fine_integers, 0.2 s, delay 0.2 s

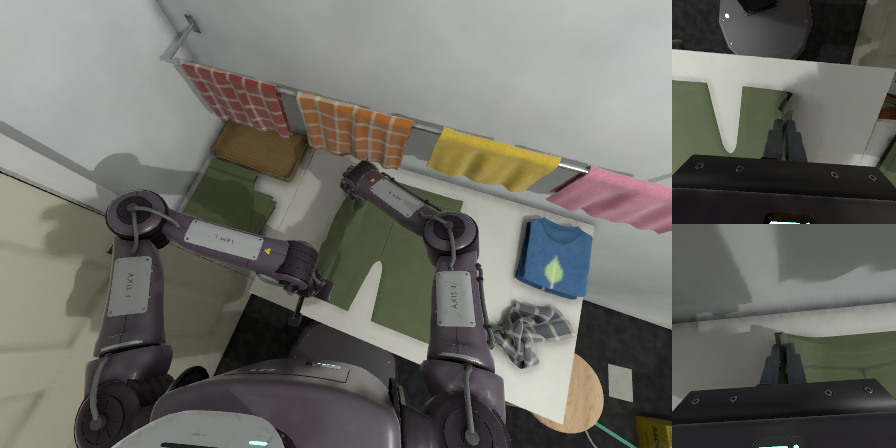R 692 -119 73, 59 -21 -78, -34 -94 0, 6. L 297 28 147, 0 0 -100, 34 94 0, 4. Base. Camera 206 -106 988, 32 10 -94, 4 -100 -9
69225,-11895,7266,28194,-4945,9925,614,29686,2835,14743,5377,30929,57,424,0,0,0

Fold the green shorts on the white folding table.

69300,-11896,7345,28173,-4943,9933,631,29515,2493,14785,5373,30937,18,0,1,2,-1
